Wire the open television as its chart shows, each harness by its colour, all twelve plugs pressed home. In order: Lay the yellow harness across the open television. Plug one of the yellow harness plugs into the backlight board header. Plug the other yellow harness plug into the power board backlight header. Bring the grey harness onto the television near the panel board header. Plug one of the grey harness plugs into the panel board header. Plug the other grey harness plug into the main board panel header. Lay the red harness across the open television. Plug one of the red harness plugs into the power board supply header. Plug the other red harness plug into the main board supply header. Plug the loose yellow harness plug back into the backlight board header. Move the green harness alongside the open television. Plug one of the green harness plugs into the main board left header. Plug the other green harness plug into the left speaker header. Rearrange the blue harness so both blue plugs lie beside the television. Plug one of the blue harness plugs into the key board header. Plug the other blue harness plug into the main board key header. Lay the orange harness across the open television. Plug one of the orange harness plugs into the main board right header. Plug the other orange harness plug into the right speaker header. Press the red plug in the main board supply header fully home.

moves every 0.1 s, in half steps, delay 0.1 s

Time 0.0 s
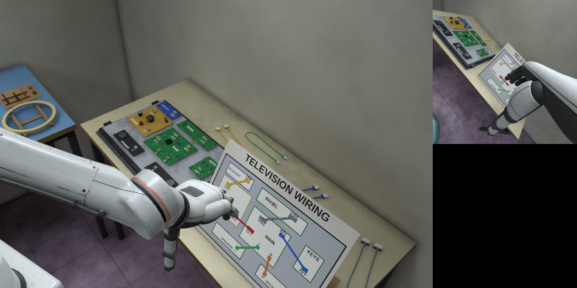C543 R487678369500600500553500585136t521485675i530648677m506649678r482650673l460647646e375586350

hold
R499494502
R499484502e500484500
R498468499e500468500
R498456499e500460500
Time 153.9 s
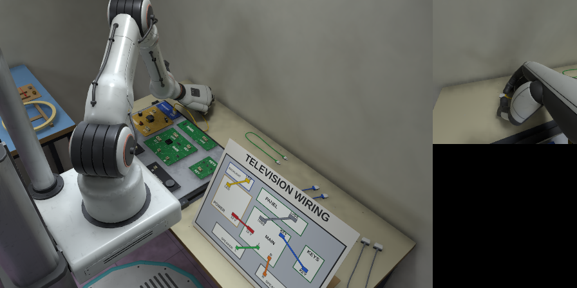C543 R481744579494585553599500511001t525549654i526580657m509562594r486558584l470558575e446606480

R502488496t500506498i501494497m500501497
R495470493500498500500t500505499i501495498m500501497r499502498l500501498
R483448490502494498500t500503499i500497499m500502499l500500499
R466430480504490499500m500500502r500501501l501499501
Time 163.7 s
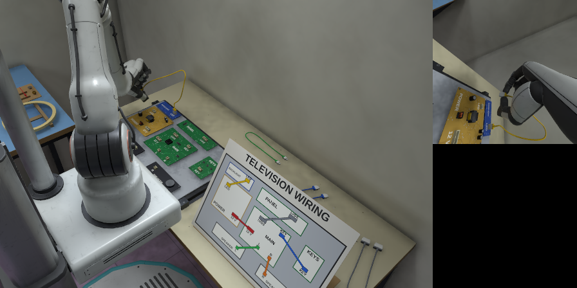C543 R433709551543580542461474588001t524550654i527581657m509564589r486561579l468559572e430571448

R526538515501476446500
R528546516500480452500
R525548511499484462500
R517538508497490475500
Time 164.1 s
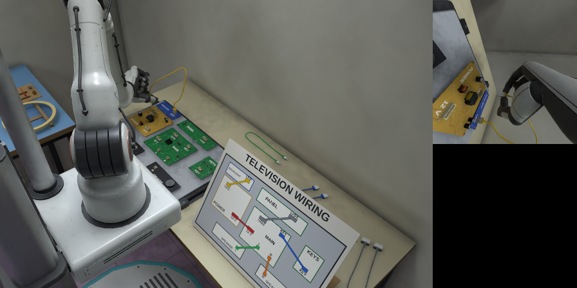C543 R440719556564557552439496579001t524550654i527581657m509564589r486561579l468559572e428582462

R508524503500496488500
R502510498
R500502496500500500500t502509497i501490495
Rt501505499i500493497r500501499
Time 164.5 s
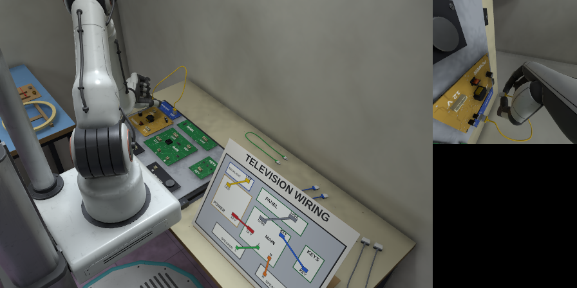C543 R441722556566553553437500578001t524550654i527581657m509564589r486561579l468559572e427585465

hold
R500498498500500500500t501506498
hold
hold
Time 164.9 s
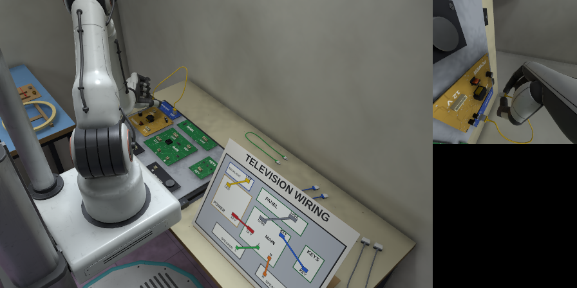C543 R441722556566553553437500578002t525549655i526581657m509564589r486562579l468559572e427585465

hold
hold
hold
hold
R500506496506498501500
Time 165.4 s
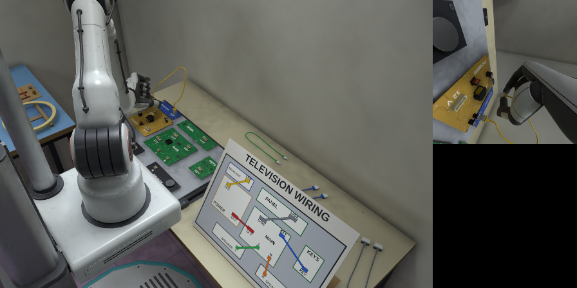C543 R441722556566553553437500578002t525549655i526581657m509564589r486562579l468559572e427585465

R501512492510496503500
R499516490512496503500t500507497i501492496
R497514492514496504500t501509496i502491495
R499518494t501510496i502490495
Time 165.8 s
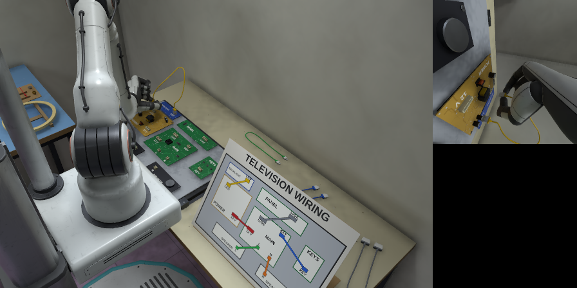C543 R441725556563551558436493576002t525549655i526581657m509564589r486562579l468559572e428590470

R500520498t501511495i502489494
R500518500t501510496i502490495
R500514498t501506498i501493497l501501500
R500506498
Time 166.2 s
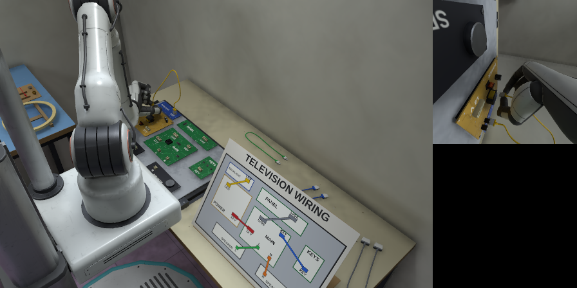C543 R440729555563550560435491576002t525549655i526581657m509564589r486562579l468559572e427594473

Rl501500500
hold
hold
hold
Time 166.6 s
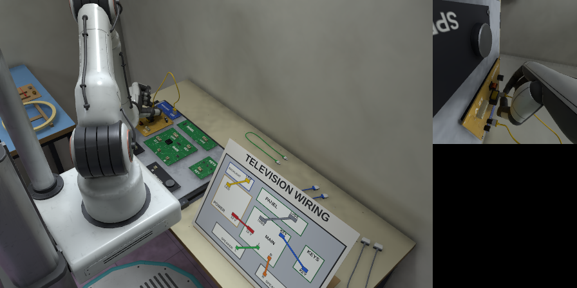C543 R440729555563550560435491576002t525549655i526581657m509564589r486562579l469559572e427594473

hold
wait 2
R500498500t500508497i501492496
R500500500
R500502500i502491495
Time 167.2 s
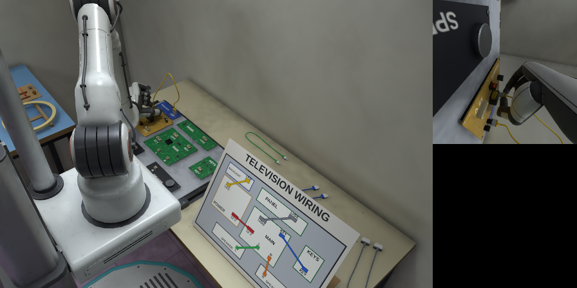C543 R440729556563550560435491576002t524549655i526581657m509564589r486562579l469559572e427594473

R500502500
R500502498
R500504496
R500506496
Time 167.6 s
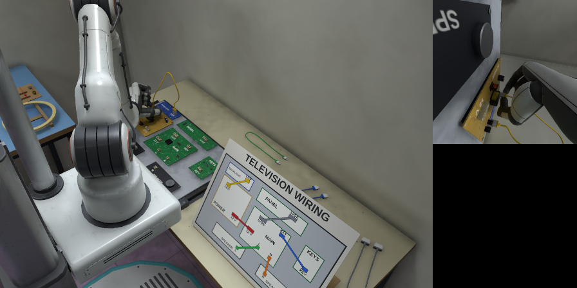C543 R440730556563550560435491576002t524549655i526581657m509564589r486562579l469559572e427595474

R502506498t502510496i502490495
Rt503512495i502489494
R502504496t503513494i502487493
Rt503515494i502486493
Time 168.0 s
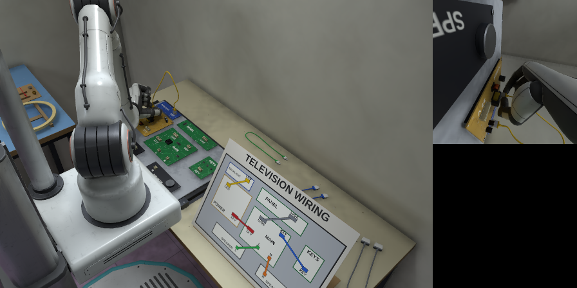C543 R440731556563550560435491576001t523549654i526580657m509564589r486562579l469559572e427596474

Rt504516493i503484491
Rt505519491i504481489
R502504498501500504500t505521490i504479488
R502506498505500509500t505522490
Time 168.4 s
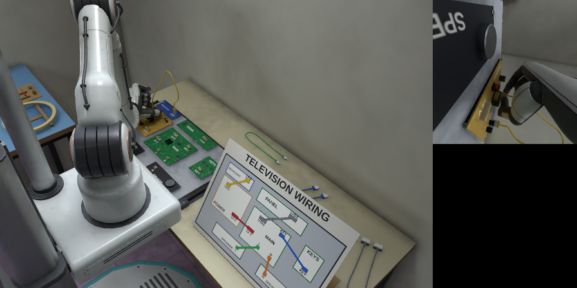C543 R440731556563550560435491576001t523550654i526580657m509564589r486562579l469559572e427596474

R502508496505500509500i504479487
R504508497503500506500i503478487
hold
hold
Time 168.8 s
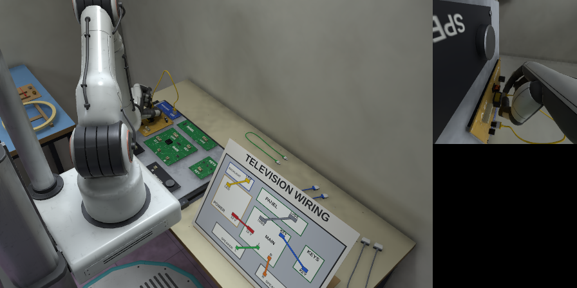C543 R440731556559552562436485575000t522551653i526580657m509564589r486562579l469559572e429597475

R500506496500500500500
hold
hold
R502506498
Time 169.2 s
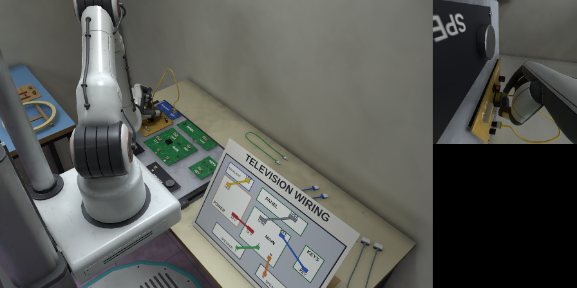C543 R440731556559552562436484575000t521551653i526580657m509564589r486562579l469559572e429597475

hold
hold
hold
hold
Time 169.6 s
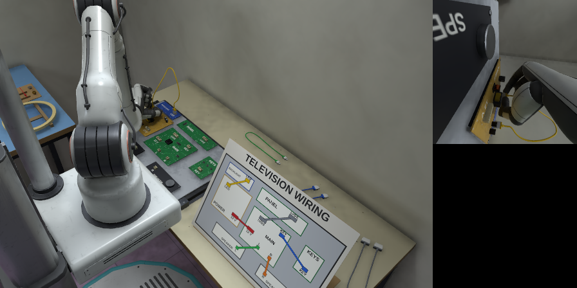C543 R440731556559552562436484575000t521551653i526580657m509564589r486562579l469559572e429597475

Rt508521490
hold
hold
hold
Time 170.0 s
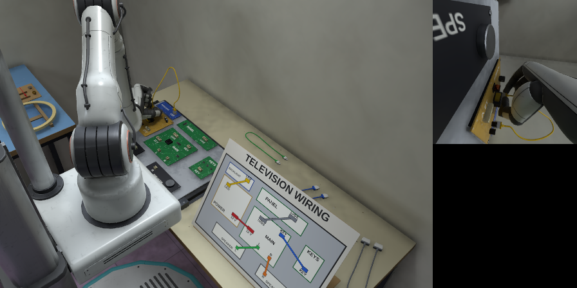C543 R440731556559552562436484575000t522551653i526580657m509564589r486562579l469559572e429597475

R502508496500500504500t508525488i506475484
R504512497499500506500t508526487i506474483
R506516497499500508500
R504518497499500510500
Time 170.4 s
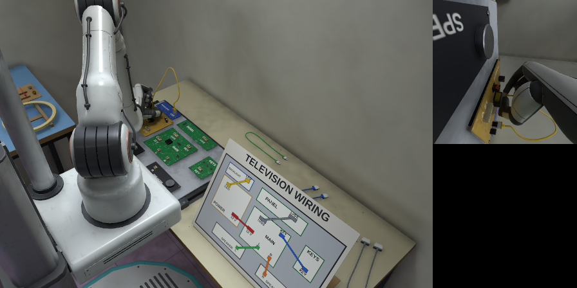C543 R440732556557554562436483575000t522551653i526580657m509564589r486562579l469559572e430597475

R505518495499500510500t509525488
R505520495499500508500t507525488
R505520495499502508500
R505522495499502508500
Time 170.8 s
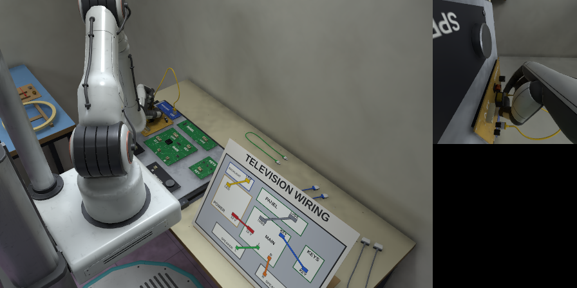C543 R440733556553558562437479575000t520552652i526581657m509564589r486562579l469559572e432597476

hold
hold
hold
hold
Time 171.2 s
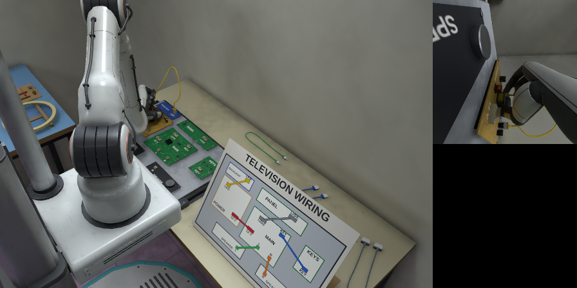C543 R440734556552560562438477575000t518553651i526581657m509564589r486562579l469559572e432597476

R502510496t505512496i503485493
R502504496t500499500i500499500
R502502496493498493500i500501500
R502498498489498489500t500499499
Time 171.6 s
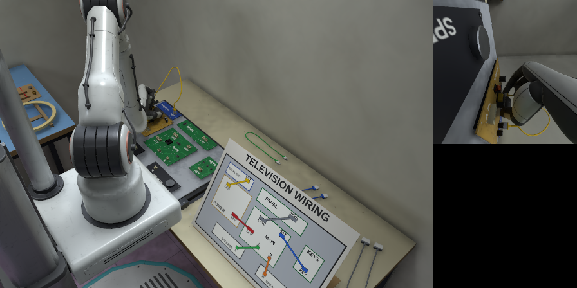C543 R440734556552560561438478575000t517551651i526582658m509564589r486562579l469559572e432596475

R502494498491500493500t501498500i500501499
Rt501498500i500501499
R502496498t503493503i499507499m500499506r500498505l501498505
Rt505492503i499508499m500499508
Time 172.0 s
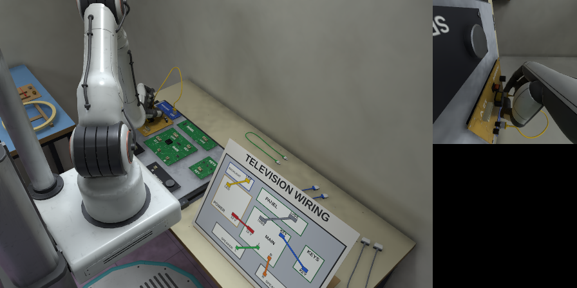C543 R441734556554561558437485576004t518549651i525584657m509564589r486562579l469559572e432594473

Rt505495503i499505500m500499508r500497509l501497508
Rt503499501i500501500m500500508r500500506l500499505
Rt502502500i500499500m500499508r499501505l500500504
Rm500499505r500500503l501500502
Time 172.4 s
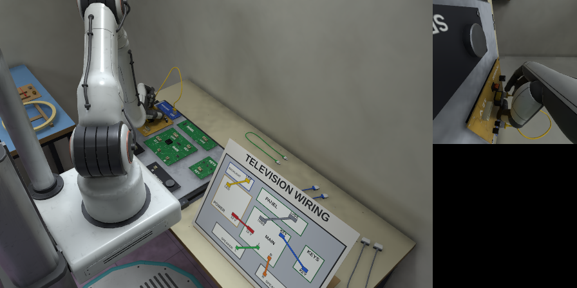C543 R441733556554561558437485576013t523543654i525591657m509562600r486559589l469556581e432594473

Rt501501500i500499500m500500503l501499503
Rr500499502l501500502
Rm500500502r500499502l500500502
hold
Rr500499502
hold
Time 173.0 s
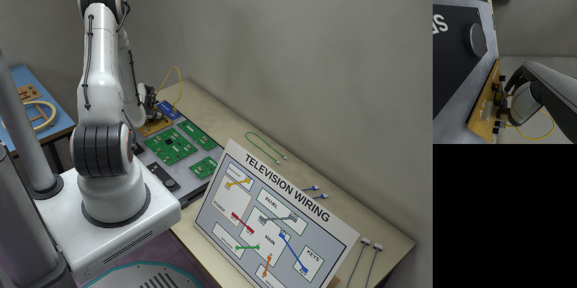C543 R441733556554561558437485576010t524544654i525590657m509561605r486558593l469556584e432594473

R497496496r500499501l501500500
R493492491
R490480483498498502500
R489468476498496504500
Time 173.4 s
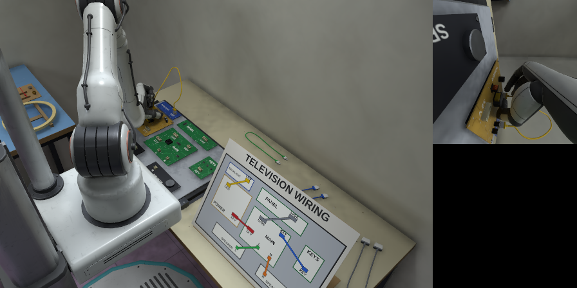C543 R439731554554561558436485575010t524544654i525590657m509561605r486557594l470556584e431592472

R500462468495492507500
R517464464493486511500
R533468460490484515500
R544474457488484517500
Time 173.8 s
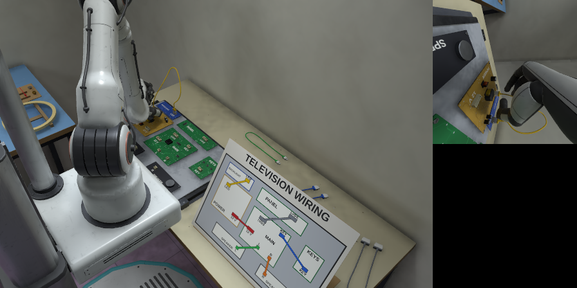C543 R442724547544568559430484570010t524544654i525590657m509561606r486557594l470556584e439582462

R552476456488484517500
R560476457488486517500
R568474456488490517500
R574474455488492515500
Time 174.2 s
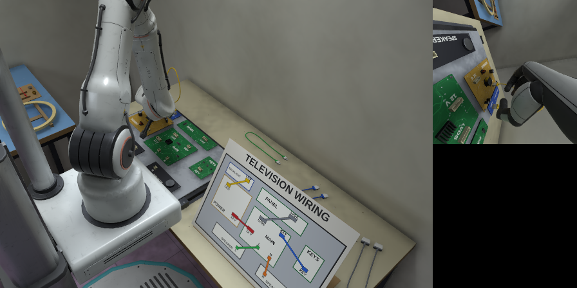C543 R453719537529577557425481564010t524544654i525590657m509561606r486557594l470556584e453574451

R579472449489494511500
R585470446489498511500
R590468445489500509500
R596468441487502508500
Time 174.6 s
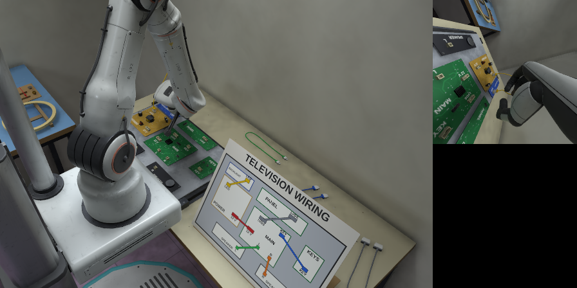C543 R471713525521583552424480562010t524544654i525590657m509561606r486557594l470556584e462570438

R596468439487504506500
R596468439489504505500
R596466439489504505500
R598466438488506502500
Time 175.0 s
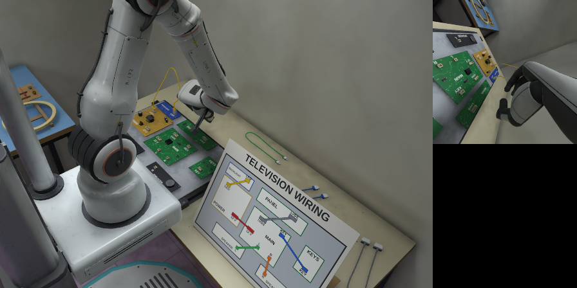C543 R492706512518587546427481565010t524544654i525590657m509561606r486557594l470556584e467567427

R598466438488508502500
R597468436488508502500
R599468436488508500500
R599466436490508501500
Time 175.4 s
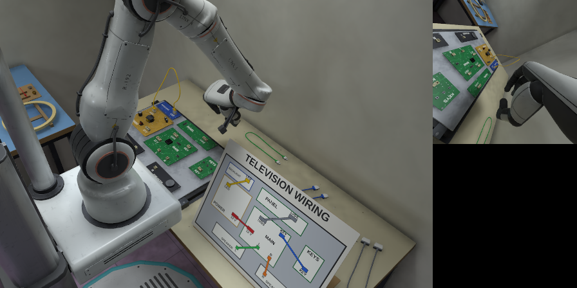C543 R514699497518591538430484570010t524544654i525590657m509561606r486557594l470556584e469566420

R597466435490506501500
R599468434488506500500
R599468436488508500500
R597468435488508500500
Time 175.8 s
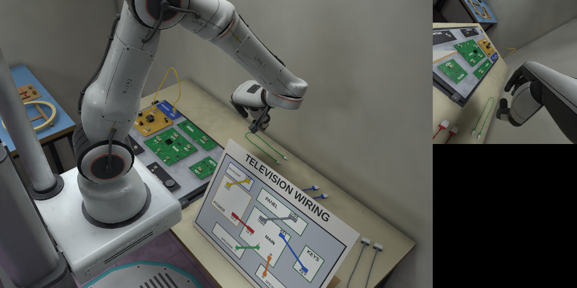C543 R535692483518593531434488574010t524544654i525590657m509561606r486557594l470556584e474567415

R595468435488508499500
R597468434490508499500
R599466432490508499500
R597468434488508499500
